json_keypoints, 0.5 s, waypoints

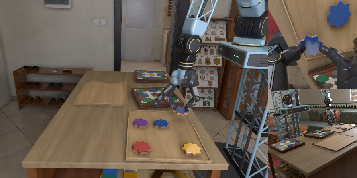R 465 319 82, 0 0 -100, 96 -28 0, 35, tips 0 -30 175, 30 108 170, 0 28 178, -30 112 167. Base. Camera 680 1173 466, 0 -94 -34, -100 -2 4
{"arm": {"points": [465.8, 319.0, 202.0, 439.1, 326.6, 82.1, 491.5, 311.4, 81.9], "thumb": [0.0, -30.3, 175.4], "index": [30.3, 108.0, 169.6], "middle": [0.0, 27.6, 177.7], "ring": [-30.3, 111.6, 167.3]}, "base": [0.0, 0.0, 0.000]}

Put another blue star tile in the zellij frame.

{"arm": {"points": [474.6, 203.8, 206.7, 454.7, 207.6, 86.8, 493.1, 198.2, 86.6], "thumb": [0.0, -12.8, 169.4], "index": [30.3, 101.0, 173.3], "middle": [0.0, 1.0, 167.1], "ring": [-30.3, 102.3, 172.9]}}
